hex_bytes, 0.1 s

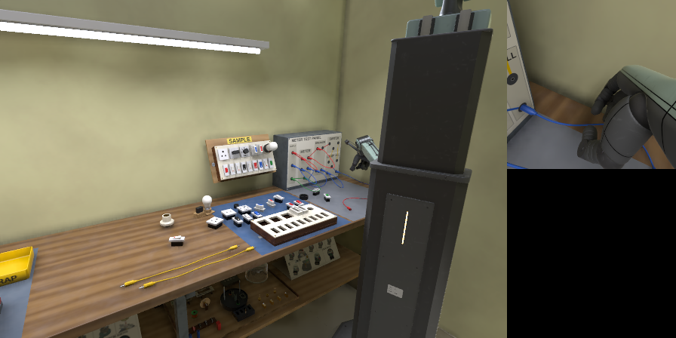R 625 456 1643, -24 91 33, 79 -1 62, 11, tips 22 36 128, 23 78 130, 8 53 87, -13 49 78. Base. Camera 551, 0 26 96, 100 0 0

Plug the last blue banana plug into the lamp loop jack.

6B87FB79E85B7C171AD008008008007FE80E8018007FE80D800800800800800800
